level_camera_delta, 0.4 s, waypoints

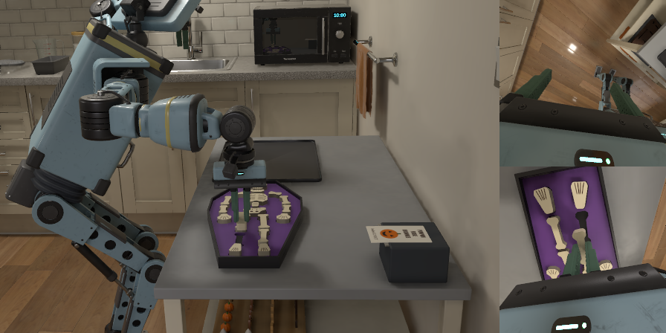R -34 491 1154, 0 100 0, -100 0 -3, 11. L -276 234 2311, 0 100 0, 32 0 -95, 110. Base. Camera 555, -1 31 95, 100 3 0

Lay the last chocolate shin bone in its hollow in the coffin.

R493510479500511500497 L500500500 B500500500
